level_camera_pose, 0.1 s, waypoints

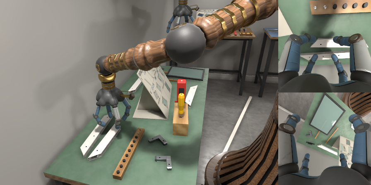R 290 319 1534, 0 100 0, -52 0 -86, 195, tips 0 -110 179, 109 0 179, 0 109 179, -109 0 179. L -158 578 838, 1 100 0, 41 -1 -91, 84, tips 0 52 179, 52 0 179, 0 -52 179, -51 0 179. Base. Camera 653, -3 46 89, 100 6 0
R572580634500600500448500414195t500500500i500500500m500500500r500500500 L460645459501600500541499409084t500500500i500500500m500500500r500500500 B500500500

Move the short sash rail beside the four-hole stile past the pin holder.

R573580634500600500448500414195 L461658461500600500541500409084
